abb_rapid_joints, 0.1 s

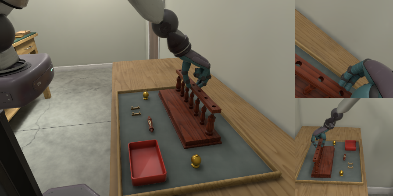R joints 4 42 2 96 12 5 -16, 643 -2 989, 0 0 -100, 100 2 0, 20, tips 16 31 124, 23 66 125, 6 66 125, -10 43 56, -22 42 51. Torso joints 781. Base. Camera 393 -567 1265, 13 87 -48, 99 -16 -2
MoveAbsJ [4.2,41.9,2.4,96.1,11.8,5.1,-15.6], vmax, fine, tool0;
g_MoveTo 20.5;
Set_thumb [15.8,30.8,123.6];
Set_index [23.4,66.4,125.1];
Set_middle [5.7,66.2,124.6];
Set_ring [-9.9,43.1,55.8];
Set_little [-21.8,41.7,51.1];
Set_torso [781.2];
Set_base [0.0,0.0,0.0];

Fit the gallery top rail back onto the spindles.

MoveAbsJ [6.4,43.5,4.8,96.4,11.6,3.2,-16.6], vmax, fine, tool0;
g_MoveTo 5.6;
Set_thumb [17.7,52.8,116.3];
Set_index [22.1,55.1,121.9];
Set_middle [5.3,55.1,120.5];
Set_ring [-10.0,43.3,55.6];
Set_little [-21.1,40.8,51.8];
